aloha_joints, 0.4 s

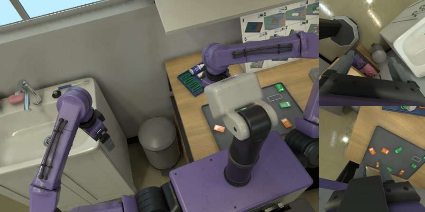R joints 145 36 63 116 -18 -99 66, 380 -101 1022, 0 0 -100, 50 -87 0, 36. L joints 160 79 58 120 7 -156 51, 342 338 1082, 0 0 -100, 86 50 0, 93. Torso joints 645. Base. Camera -138 182 1827, 57 -8 -82, -33 -93 -14
[2.795, 1.377, 1.015, 2.089, 0.123, -2.718, 0.893, 0.99, 2.530, 0.636, 1.101, 2.029, -0.308, -1.723, 1.159, 0.38, 0.645, 0.000, 0.000, 0.000]

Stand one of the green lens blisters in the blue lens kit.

[2.801, 1.385, 1.012, 2.092, 0.128, -2.727, 0.898, 0.99, 2.531, 0.632, 1.103, 2.028, -0.307, -1.723, 1.161, 0.38, 0.645, 0.000, 0.000, -0.101]
